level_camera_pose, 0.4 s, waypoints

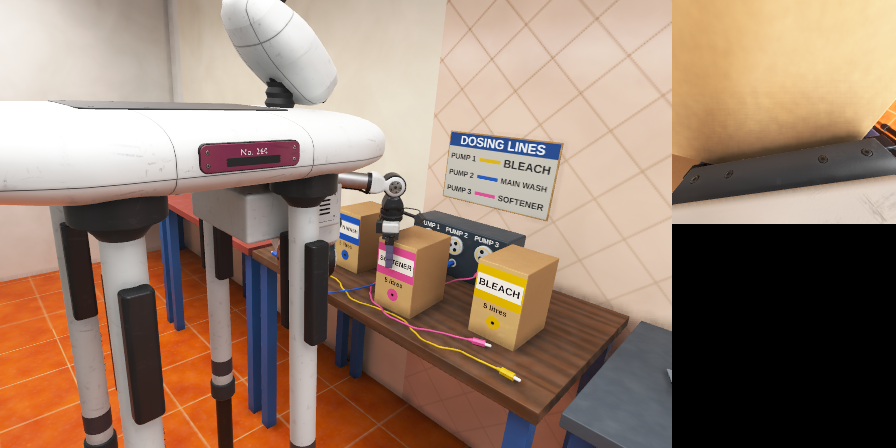R 187 472 1190, 4 100 0, -18 0 -98, 110. Base. Camera 624, 1 30 95, 100 -5 0
R547618547504600500482500402110 B500500500

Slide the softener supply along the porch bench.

R556618552505600499480500402110
